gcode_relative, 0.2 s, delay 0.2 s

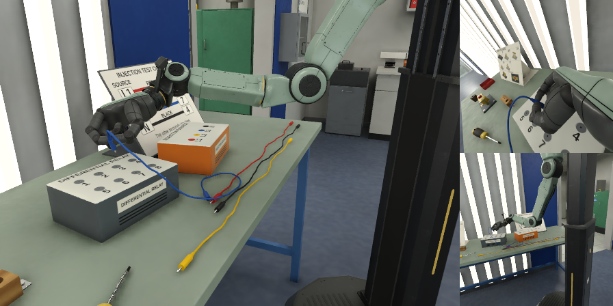R 754 167 159, 7 85 -52, 99 -13 -7, 0, tips 22 44 127, 25 68 130, 8 54 76, -14 52 68. Base. Camera 584 905 400, -11 -93 -34, -99 12 0

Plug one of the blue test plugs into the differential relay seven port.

G91 G1 X0.9 Y1.0 Z0.2 A0.0 B0.0 C0.0 S0.4
